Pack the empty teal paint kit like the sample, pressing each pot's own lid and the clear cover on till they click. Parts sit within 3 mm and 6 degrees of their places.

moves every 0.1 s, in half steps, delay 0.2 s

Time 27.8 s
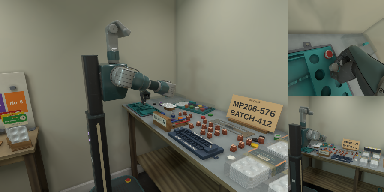C515 R496615633498600500541501591013t515528625i515568625m507544566r490541559l479541553e537568543

Rt500498500i500502500
Rt500497500i500503500
Rt500493500i500505500m500500503r500500502l500500502
Rt500494500i500503500m500500505r500498503l500500503
Rm500500506r500498503
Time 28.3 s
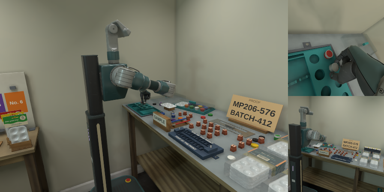C515 R496615633498600500541501591018t515525625i515571625m507544566r490541559l479541554e537568543

Rr500499503
R499486497500498500500m500500503l500500502
R500462491500496500500r500500502
R507450461500482500500l500499501
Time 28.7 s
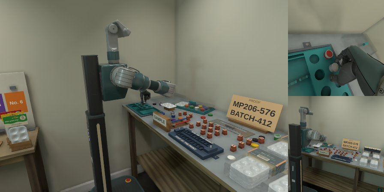C515 R496615633498600500541501591024t515520625i515573625m507544573r490539564l478541557e537567543

R515458418500458500500r500501502l501498502
R525474383500438500500e571474374
R525488368500428500500e568466353
R525496364500426500500
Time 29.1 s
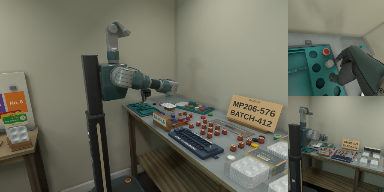C515 R498607622499600500522500597024t515519625i515573625m507544574r490540566l479539559e547563529

R523500365499426502500
R523500365499426502500
R525500365499426502500
R525500365499426502500
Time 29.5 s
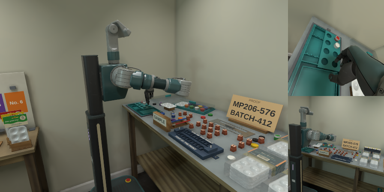C515 R504606595499600500472500596024t515519625i515573625m507544574r490540566l479539560e556555498

R525500365499426502500
R523502369499428502500
R522504375498430504500
R518506393498442504500
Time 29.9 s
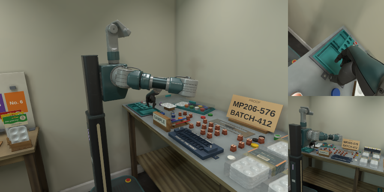C515 R510606567500600501428499570024t515519625i515573625m507544574r490540566l479539560e553551472

R513506422499462502500
R507506452497482501500
R501504479
R500502496498498499500
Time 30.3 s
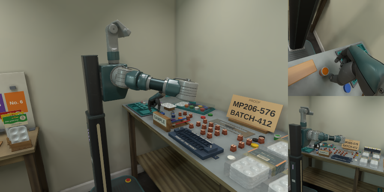C515 R514607548499600501409498542024t515519625i515573625m507544574r490540566l479539560e548551460

R497502501
hold
R499512502e501498503
R502532505
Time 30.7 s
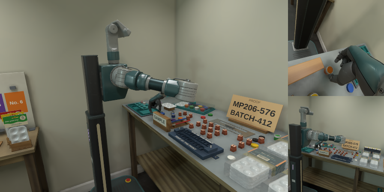C515 R515607546499600500409499540024t515519625i515573625m507544574r490540566l479539560e548551460

R502544505
R500542504
R499528502
R497514501
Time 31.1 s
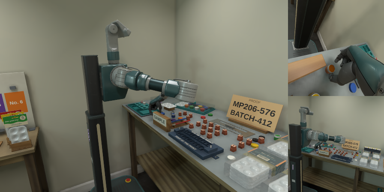C515 R515614547499600500409499540024t515519625i515573625m507544574r490540566l479539560e548554461

hold
hold
hold
hold
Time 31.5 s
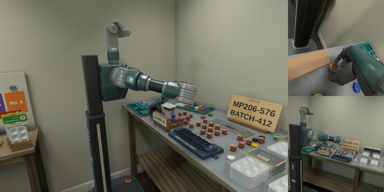C515 R515617547499600500409499540024t515519625i515573625m507544574r490540566l479539560e548555462

hold
R496498503
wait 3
Rt501504500i500497500
Rt501509500i500492500
Rt500503500i500498500
Rt500507499i500494499m500500498r500500498l500500498
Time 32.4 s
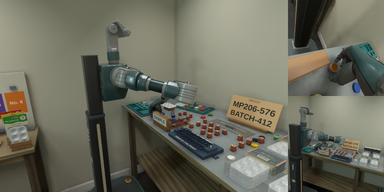C515 R515617547499600500409499540021t515522625i515572625m507544574r490540566l479539560e548555462

Rt500504500i500496500m499500500r499500500l499500500
Rt500505500i500496500l500500501
Rt500502499i500498499m500500501l500500501
Rt500505498i500495498m500500498r500500497l501501498
R499496502m500500497l501500497
R498476504t500506499i501494499m500500497l501500497
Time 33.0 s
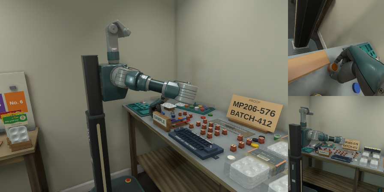C515 R515617547499600500409499540013t515527624i515567625m506544573r490540565l479539559e548555462

R496454509501502498500m500500497r500500497l500500498
R493444534501512498500m500500497l500500498
R489446564500522500500m500500497r500501497l500501498e521478543
R488460590500528500500e528484567
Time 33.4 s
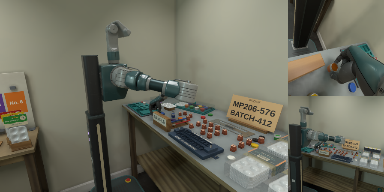C515 R515609550500600500410500543013t515528624i515566625m506544569r490540561l479539556e549552463

R487478600500532500500e526490579
R486492604500532500500
R486496604500534500500
R486500604501534498500
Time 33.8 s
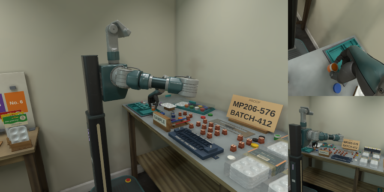C515 R513604569499600500421499561012t515528624i515566625m506544567r490541560l479540554e555550479

R486500604501534498500
R487500605501534498500
R487502605501534498500e500496589
R487504600501532498500e494492590
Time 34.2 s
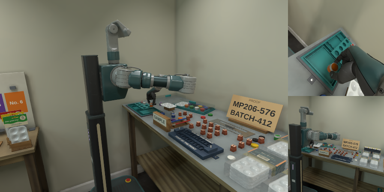C515 R510603590499600499438500578012t515528624i515566625m506544567r490541560l479540554e557550498

R488504594503530499500
R491506575503522499500
R493508552501512498500
R494508526
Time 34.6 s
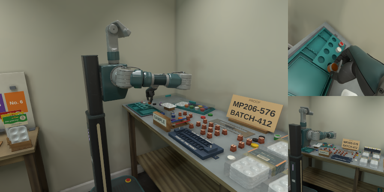C515 R507604609499600500454500589012t515528624i515566625m506544567r490541560l479540554e555549514

hold
hold
hold
hold
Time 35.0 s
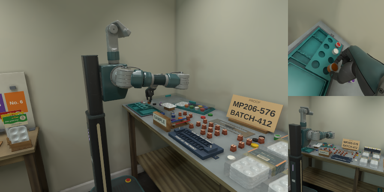C515 R507605612500600500456500590012t515528624i515566625m506544567r490541560l479540554e554550518

R501520498502502501500
R502540496
R500544496
R498532499
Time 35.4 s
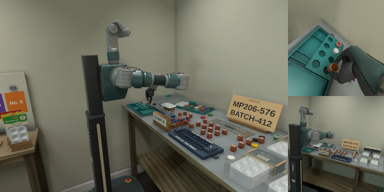C515 R507609612499600500457499590012t515528624i515566625m506544567r490541560l479540554e554553517

R497526501
R497522501
R497514501
hold
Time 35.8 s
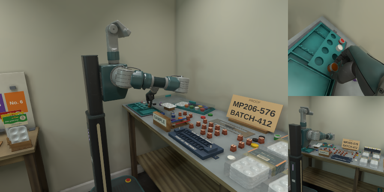C515 R507615612499600501457499590012t515528624i515566625m506544567r490541560l479540554e553556516

hold
Rt501504499i500496499m500500499r500501499l500500499
Rt500501500i500499500r500500499l500500499
Rt500499500i500501500m500500501r500499500l500500501
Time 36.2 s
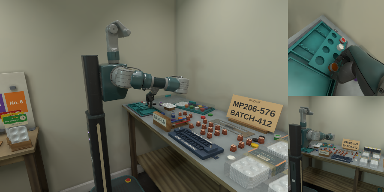C515 R507616612499600501457499590013t515528624i515566625m506544567r490541560l478540554e553556516

Rt500499500i500501500m500500501r500500501l500500501
Rt500498500i500502500
Rt500498500i500503500
Rt500494500i500505500m500500501r500500501l501500501
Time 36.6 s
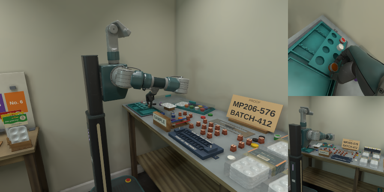C515 R507616612499600501457499590015t515526625i515568625m506544567r490541560l478540555e553556516

Rm500499503r500500502l501499502
Rm500500505r500500503l501498503
Ri500501500m500500505r500500503
R498496499i500501500l500500502
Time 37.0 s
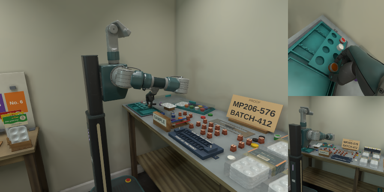C515 R507616612499600501457499590023t515520624i515573625m506543571r490541562l479539557e553556516

R501478498r500500502
R506458492l500500501e509472486
R523454467m500500501l500500501e514464462
R541464438r500499501
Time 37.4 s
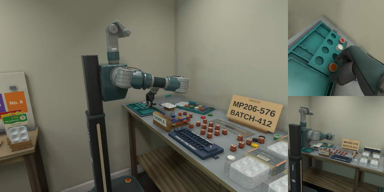C515 R508611611499600501457499590024t515520624i515574625m506543574r490541565l479539559e554554515

R557478419
R561488414
R560496416
R558500417
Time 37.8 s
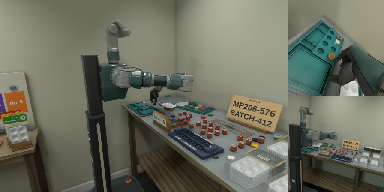C515 R519606597499600501457499590024t515520624i515574625m506543574r490540566l478539559e557550498

R558502415e489492404
R560500416
R560500416
R558502417499498502500
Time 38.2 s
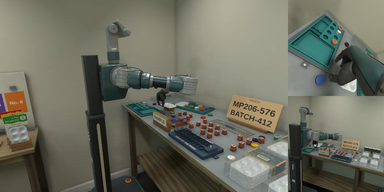C515 R532606579499600501457499590024t515520624i515574625m506543574r490540566l478539559e555549478

R558502417
R554502424
R542506440e478494449
R529508458
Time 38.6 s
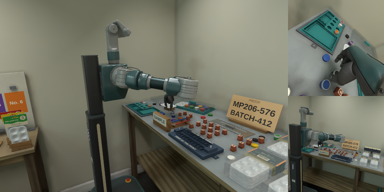C515 R544607562499600501456498590024t515520624i515574625m506543574r490540566l478539559e549549461

R514504480
R503502493
hold
hold
